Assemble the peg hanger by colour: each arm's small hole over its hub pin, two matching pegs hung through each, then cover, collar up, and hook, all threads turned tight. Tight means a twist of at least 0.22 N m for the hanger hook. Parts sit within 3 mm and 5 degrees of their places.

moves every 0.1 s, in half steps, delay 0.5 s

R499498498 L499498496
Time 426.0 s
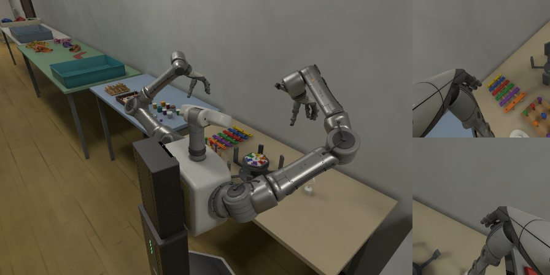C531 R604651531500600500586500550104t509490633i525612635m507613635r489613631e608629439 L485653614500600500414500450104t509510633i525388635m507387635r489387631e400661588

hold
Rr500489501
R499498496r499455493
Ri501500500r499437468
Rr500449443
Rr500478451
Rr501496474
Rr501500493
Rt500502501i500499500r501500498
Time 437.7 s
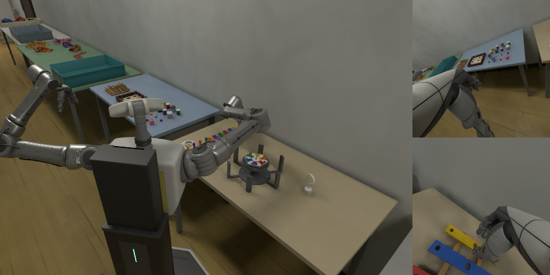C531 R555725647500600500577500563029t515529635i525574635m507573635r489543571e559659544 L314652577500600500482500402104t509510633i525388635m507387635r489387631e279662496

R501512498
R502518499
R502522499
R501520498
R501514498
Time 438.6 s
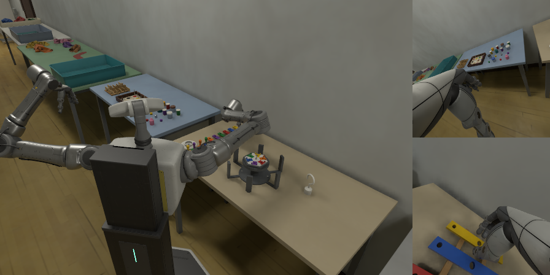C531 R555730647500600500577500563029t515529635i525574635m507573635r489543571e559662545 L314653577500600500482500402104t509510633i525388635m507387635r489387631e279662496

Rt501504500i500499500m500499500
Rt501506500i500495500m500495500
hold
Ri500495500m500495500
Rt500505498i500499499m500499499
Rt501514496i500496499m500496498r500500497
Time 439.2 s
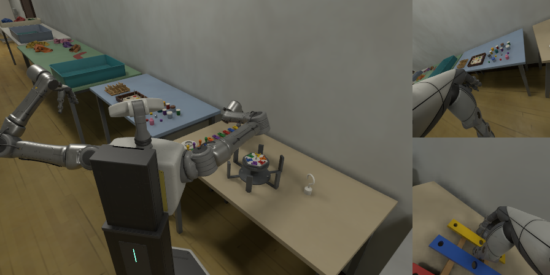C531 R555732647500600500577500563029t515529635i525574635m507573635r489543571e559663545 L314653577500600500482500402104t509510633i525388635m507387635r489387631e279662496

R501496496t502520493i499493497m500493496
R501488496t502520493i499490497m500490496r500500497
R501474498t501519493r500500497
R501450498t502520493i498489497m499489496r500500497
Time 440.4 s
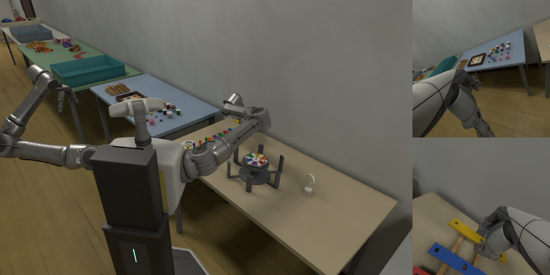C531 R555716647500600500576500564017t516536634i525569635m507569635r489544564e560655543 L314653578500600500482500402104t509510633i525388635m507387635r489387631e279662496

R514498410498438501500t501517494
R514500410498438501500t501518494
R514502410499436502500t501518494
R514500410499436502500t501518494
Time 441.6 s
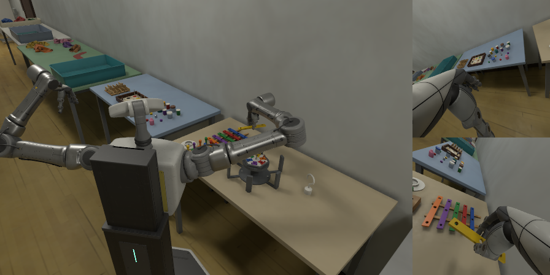C531 R563698599501600500469500595017t516536634i525569635m507569635r489547560e583643488 L315652577500600500482500402104t509510633i525388635m507387635r489387631e279661496

R510504430498450501500t500518494
R508518446496462501500t500518494
R505532464496476501500t500518494
R503534482498488499500t500517494
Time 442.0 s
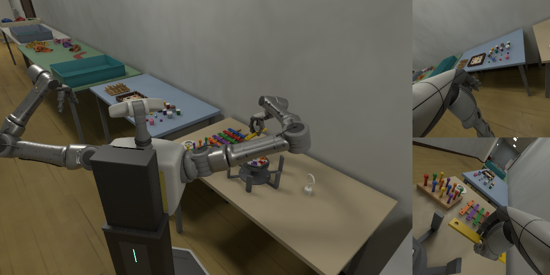C531 R565698579500600501429499571017t516536634i525569635m507569635r489547560e584643476 L315652577500600500482500402104t509510633i525388635m507387635r489387631e279661496

R502528492t500517494
Rt500517494
R499504498t500518494
Rt500518494m499491496
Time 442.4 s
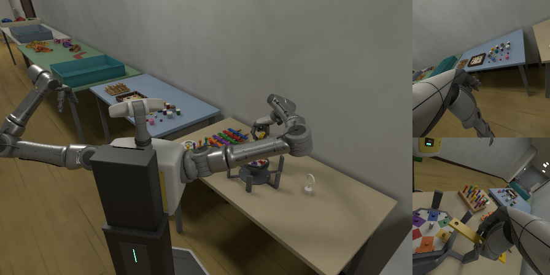C531 R567700565500600501409500540017t516536634i525569635m507569635r489547560e583642472 L315652577500600500482500402104t509510633i525388635m507387635r489387631e279661496

Rt500518494
Rt500518494
Rt500518494
R498498499t500518494
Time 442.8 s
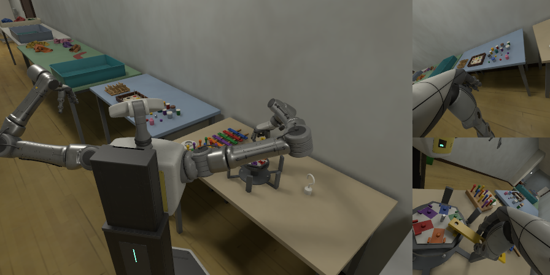C531 R568706562500600500406500535017t516536634i525569635m507569635r489547560e584643472 L315652577500600500482500402104t509510633i525388635m507387635r489387631e279661496

Rt500519494
Rt499519494
Rt499519494
Rt499518494m500492497
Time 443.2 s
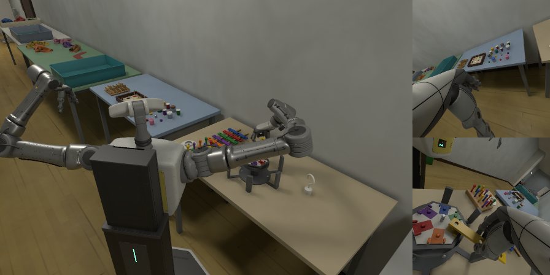C531 R568706562500600500407500536017t516536634i525569635m506568634r489547560e584643472 L315652577500600500482500402104t509510633i525388635m507387635r489387631e279661496

Rt499517494
R502500499499498502500t499517494
R504506499501496502500t499516494
R504510499t499516494m500493497
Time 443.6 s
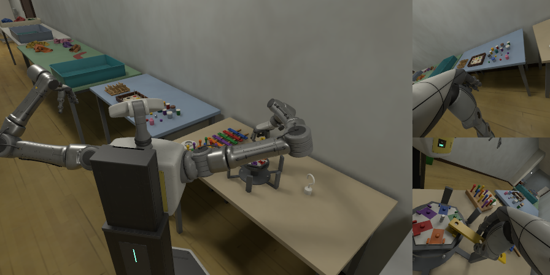C531 R568706562500600500407500536017t516536634i525569635m506568634r489547560e584643472 L315652577500600500482500402104t509510633i525388635m507387635r489387631e279661496

R505508497t499517494
Rt499519494m500491497
R499502498t499521493i499490497m500490496
R496502499t499521492
R496500501t499521493m499490496
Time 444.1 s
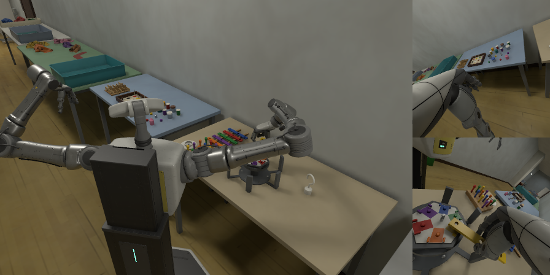C531 R568707563499600500406499534017t516536634i525569635m506568634r489547560e584644473 L315652577500600500482500402104t509510633i525388635m507387635r489387631e279661496

Rt499520493
R501500498t499519493m499491496
Rt499519494i499491498
R503502497t498518494m500491497
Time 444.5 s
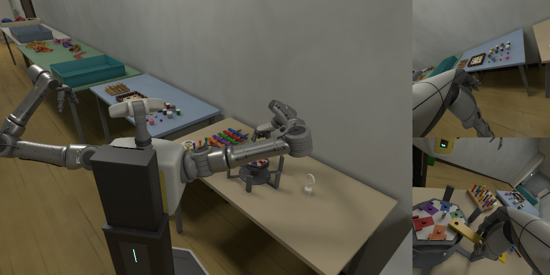C531 R569708562499600501406499534017t516536634i525569635m507569635r489547560e584644473 L315652577500600500482500402104t509510633i525388635m507387635r489387631e279661496

Rt498518494
R501502496502504501500t498517494i499492497m499492497
R501502498t498516495
R501500498500502500500t498514495i499493497m499493497
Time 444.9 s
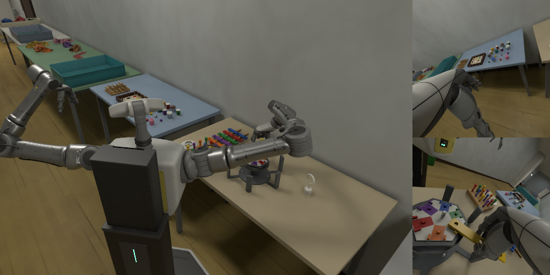C531 R568708563499600501406499534017t516536634i525569635m507569635r489547560e584644473 L315652577500600500482500402104t509510633i525388635m507387635r489387631e279661496

Rt498515495i499493498
Rt498516495
Rt498519494i499491498m500491497
Rt498520493
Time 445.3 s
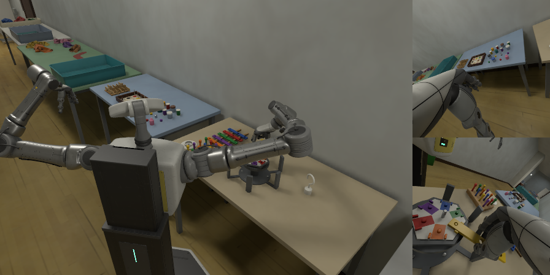C531 R569709563499600501406499535017t516535634i525569635m507569635r489547560e584644472 L315652577500600500482500402104t509510633i525388635m507387635r489387631e279661496

Rt498519493m500491496
Rt499510497i499495498m500495498
Rt500499500i500500499m499500500
Ri500501500m500501500
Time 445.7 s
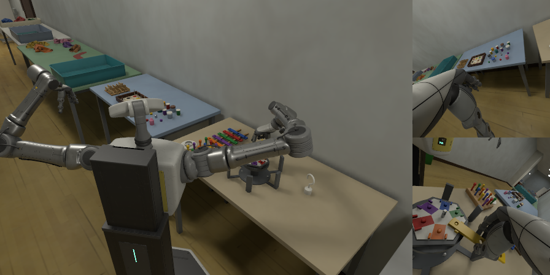C531 R569709563499600501407499536017t516535634i525569635m506568635r489547560e584644472 L315652577500600500482500402104t509510633i525388635m507387635r489387631e279661496

Rm500501500
Rt500500499i500501500m500501500
Rt500499500i500501500m500501500
Rt500497500i500503500m500503500
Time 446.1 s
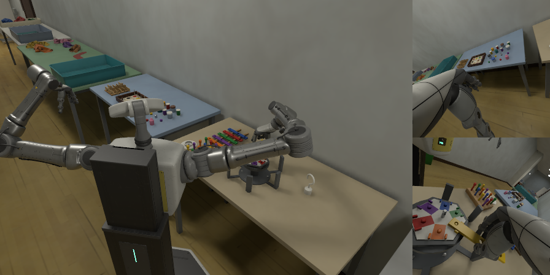C531 R569709563499600501407499536017t516535634i525569635m507569635r489547560e584644472 L315652577500600500482500402104t509510633i525388635m507387635r489387631e279661496

hold
Rt499497500m500501500r500498504
Ri500500501r500499505
R501494498t500498500r500499506
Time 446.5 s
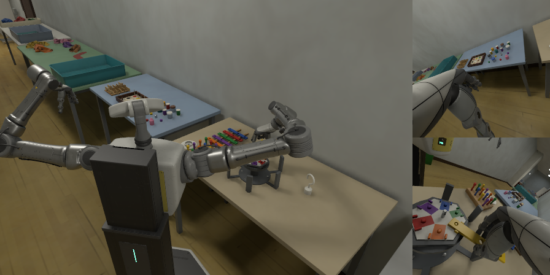C531 R569709563499600501407499536021t516533634i526570635m507570635r489547560e584644472 L315652577500600500482500402104t509510633i525388635m507387635r489387631e279661496

R501484498r500499506
R496468499i500500499m500501500r500499505
R493450504500498500500r500498504e497488505
R482452514500490500500r500499502
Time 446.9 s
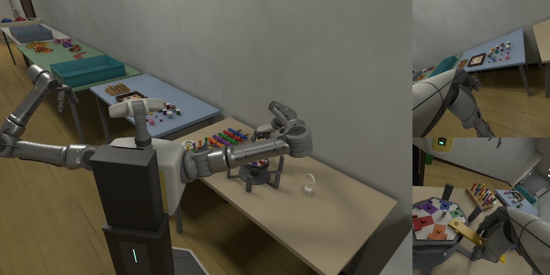C531 R569709563499600501407499536026t515530634i526573635m507573635r489546561e584644472 L315652577500600500482500402104t509510633i525388635m507387635r489387631e279661496

R464466528500482500500
R447486542500472500500
R431496556500464500500
R421498564500460500500
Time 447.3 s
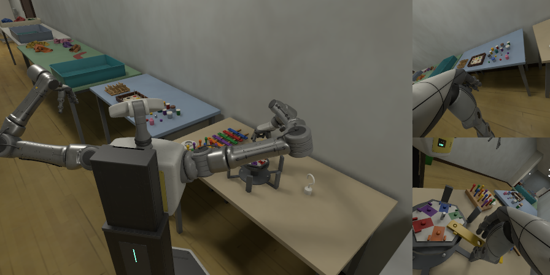C531 R569706563499600501407499536028t515529634i526573636m507573635r489545569e584643472 L315652577500600500482500402104t509510633i525388635m507387635r489387631e279661496

R418498565500458500500e483506611
R418498565500456500500
R418498567501456498500
R418498567501458498500
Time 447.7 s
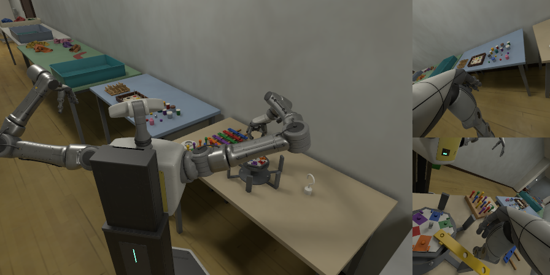C531 R561699569499600501403499523028t515529634i526573635m507573635r489543571e584643480 L315652577500600500482500402104t509510633i525388635m507387635r489387631e279661496

R416498567500458500500e446510616
R418504565500458500500e437510613
R421510562502460501500e432514606
R429524556502464501500
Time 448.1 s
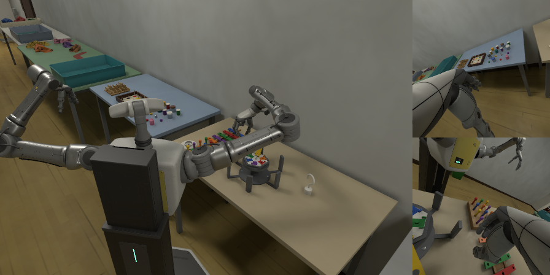C531 R544698583499600500400499491028t515529634i526573635m507573635r489543571e580644504 L315652577500600500482500402104t509510633i525388635m507387635r489387631e279662496

R443544545502470499500
R460562533502478499500
R476568519502486501500
R488570507500494500500e481532524
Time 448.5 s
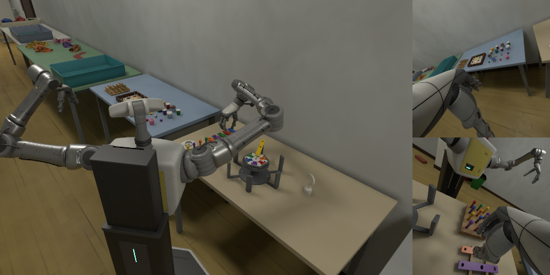C531 R525699598500600499409499459028t515529634i526573635m507573635r489543571e568647530 L315652577500600500482500402104t509510633i525388635m507387635r489387631e279661496

R496568501500498500500
R500556500
R502538499
R501520496
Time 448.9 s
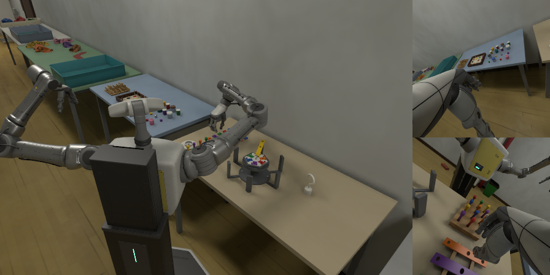C531 R512708609500600500421500439028t515529634i526573635m507573635r489543571e556654546 L314653578500600500482500402104t509510633i525388635m507387635r489387631e279661496

R501508496
hold
hold
hold
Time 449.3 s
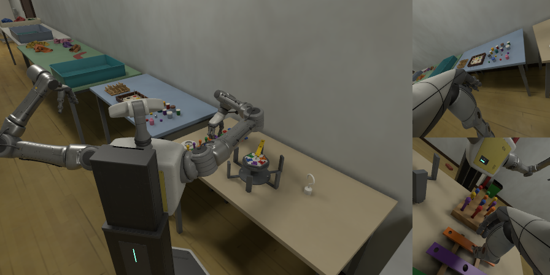C531 R510723611500600499423499436028t515529634i526573635m507573635r489543571e554661549 L314653577500600500482500402104t509510633i525388635m507387635r489387631e279662496

hold
hold
R503498497
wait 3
R501504498
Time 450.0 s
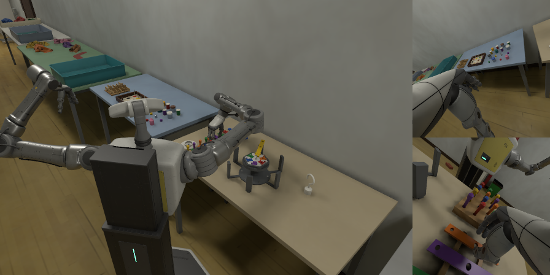C531 R510726611500600499423500437028t515529634i526573635m507573635r489543571e554662549 L314653577500600500482500402104t509510633i525388635m507387635r489387631e279662496

R501512498
R502520499
R502522499
R501520496
R501514496
